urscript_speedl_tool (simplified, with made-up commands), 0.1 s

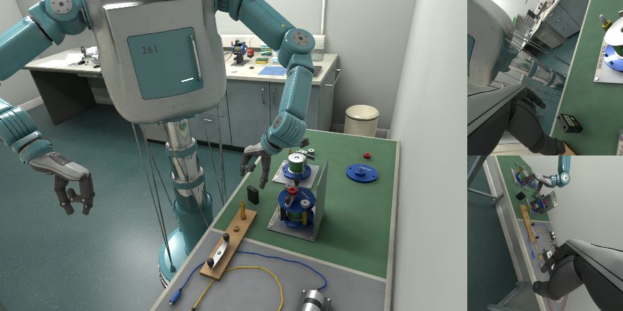R -397 447 530, -3 94 -34, 100 0 -9, 12, tips 15 28 124, 15 65 126, 7 44 74. L 5 564 757, -24 95 -19, 64 1 -77, 48, tips 15 -3 124, 15 -90 125, 7 -44 74. Base. Camera 656, -5 53 84, 100 9 0

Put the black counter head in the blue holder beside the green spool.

right: speedl(in_tool([0.000, 0.000, 0.000, 0.00, 0.00, 0.00]), a=5)
right: rq_move(224)
right: set_thumb([0.000, 0.000, 0.000])
right: set_index([0.000, 0.000, 0.000])
right: set_middle([0.000, 0.000, 0.000])
left: speedl(in_tool([0.029, -0.003, 0.097, -0.03, 0.04, -0.03]), a=5)
left: rq_move(167)
left: set_thumb([0.000, -0.045, 0.000])
left: set_index([0.000, 0.046, 0.000])
left: set_middle([0.000, 0.000, 0.000])
set_base([0.000, 0.000, 0.00])
